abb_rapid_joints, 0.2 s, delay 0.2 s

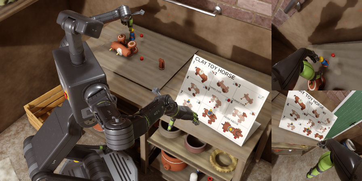R joints 19 118 -24 138 76 -42 53, 354 -347 197, 0 0 -100, 100 0 0, 96, tips 15 -12 123, 21 106 124, 4 106 125, -13 107 122, -28 104 102. L joints 43 67 -33 93 34 -92 81, 495 543 128, 9 2 -100, -36 -93 -5, 36, tips 15 -22 124, 24 -72 125, 6 -72 125, -10 -40 66, -21 -39 59. Torso joints 352. Base. Camera -204 -1163 1359, 28 66 -70, 91 -41 -3
T_ROB_R: MoveAbsJ [19.2,118.2,-23.7,138.0,76.4,-41.7,52.6], vmax, fine, tool0;
T_ROB_R: g_MoveTo 96.0;
T_ROB_R: Set_thumb [15.0,-12.0,123.1];
T_ROB_R: Set_index [21.1,105.6,124.2];
T_ROB_R: Set_middle [4.0,106.3,125.3];
T_ROB_R: Set_ring [-12.5,106.7,121.6];
T_ROB_R: Set_little [-28.1,104.4,102.2];
T_ROB_L: MoveAbsJ [42.6,66.8,-33.4,93.1,34.1,-92.2,80.7], vmax, fine, tool0;
T_ROB_L: g_MoveTo 35.5;
T_ROB_L: Set_thumb [15.0,-21.9,124.2];
T_ROB_L: Set_index [23.7,-72.4,125.2];
T_ROB_L: Set_middle [5.9,-72.4,125.0];
T_ROB_L: Set_ring [-9.9,-40.4,65.8];
T_ROB_L: Set_little [-21.0,-39.0,59.4];
Set_torso [351.7];
Set_base [0.0,0.0,0.0];

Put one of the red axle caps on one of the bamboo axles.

T_ROB_R: MoveAbsJ [19.2,118.2,-23.7,138.0,76.4,-41.6,52.6], vmax, fine, tool0;
T_ROB_L: MoveAbsJ [54.2,52.2,-38.0,64.6,28.5,-81.2,62.4], vmax, fine, tool0;
T_ROB_L: g_MoveTo 33.3;
T_ROB_L: Set_thumb [15.0,-22.5,124.8];
T_ROB_L: Set_index [23.7,-71.4,125.7];
T_ROB_L: Set_middle [5.9,-71.4,125.6];
T_ROB_L: Set_ring [-9.9,-40.4,65.9];
T_ROB_L: Set_little [-20.8,-38.9,58.7];
Set_base [0.1,-0.2,0.0];
